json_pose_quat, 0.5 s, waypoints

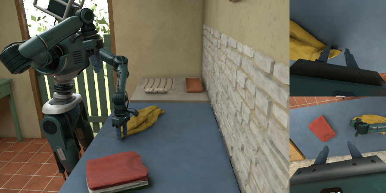R 336 -329 1240, 16 3 -99, -12 99 1, 60. L 367 -157 832, 0 0 -100, -30 -95 0, 45. Base. Camera 688 -1304 1449, -15 93 -32, 99 15 -4
{"right": {"position": [0.336, -0.329, 1.240], "rotation": [0.082, -0.061, 0.995, 0.009], "gripper": 0.060}, "left": {"position": [0.367, -0.157, 0.832], "rotation": [0.002, 0.988, -0.153, -0.002], "gripper": 0.045}, "base": [0.000, 0.000, 0.000]}

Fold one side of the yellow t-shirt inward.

{"right": {"position": [0.336, -0.328, 1.240]}, "left": {"position": [0.368, -0.161, 0.901], "gripper": 0.050}}
